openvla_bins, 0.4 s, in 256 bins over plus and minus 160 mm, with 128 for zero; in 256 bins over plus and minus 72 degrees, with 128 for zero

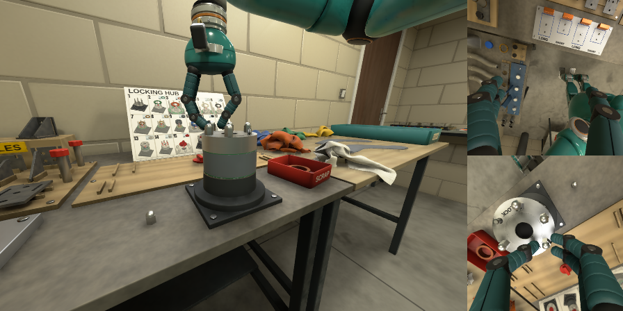R -42 -68 308, 0 96 26, -100 -1 2, 17, tips 0 -18 145, 12 17 147, -12 17 146. L -460 -194 -230, 0 97 26, 77 -17 62, 126, tips 0 75 145, 12 -74 147, -12 -74 147. Base. Head -40 15. Camera 1016, 0 -97 -26

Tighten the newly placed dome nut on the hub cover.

127 128 129 128 42 104 35 128 128 128 128 128 128 128 128 128 128 128 128 128 128 128 255 128 128 128 128 128 128 128 128 128 128 128 128 128 128
